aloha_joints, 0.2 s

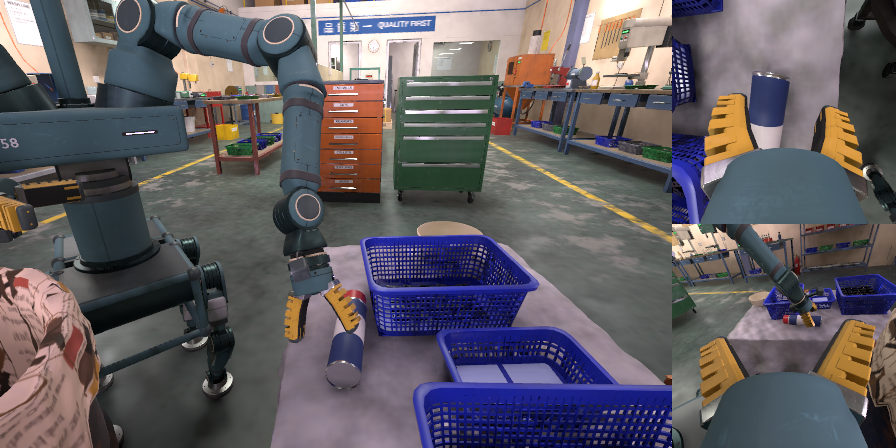R joints 37 69 7 128 93 61 -29, 400 -57 284, 44 90 -7, 90 -44 1, 87. L joints 32 84 20 75 45 -16 43, 657 225 74, 50 -12 -86, -67 -68 -29, 67. Torso joints 41. Camera 1016 -16 434, -74 56 -38, 61 80 -1
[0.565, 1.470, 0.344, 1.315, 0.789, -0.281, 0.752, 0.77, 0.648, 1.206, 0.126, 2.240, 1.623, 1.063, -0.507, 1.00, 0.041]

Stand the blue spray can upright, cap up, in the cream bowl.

[0.571, 1.477, 0.340, 1.300, 0.790, -0.262, 0.748, 0.76, 0.648, 1.206, 0.126, 2.240, 1.624, 1.062, -0.507, 1.00, 0.041]
